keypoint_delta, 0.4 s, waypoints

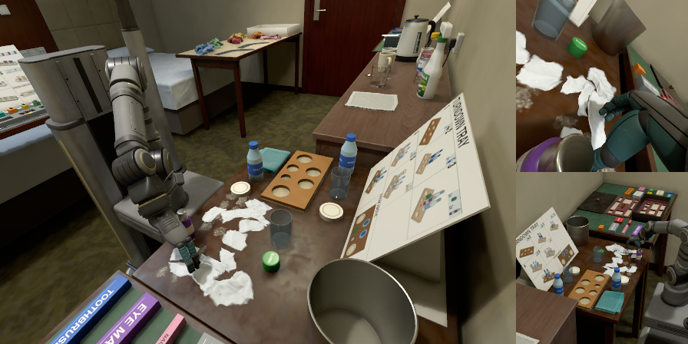R -188 455 340, 0 100 0, 64 0 -77, 63, tips 13 1 104, 18 77 105, 3 77 105. Base. Camera 481, -4 58 81, 100 7 0

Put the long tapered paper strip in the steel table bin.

R499514500501499500501499500t500500500i500500500m500500500 B500500500
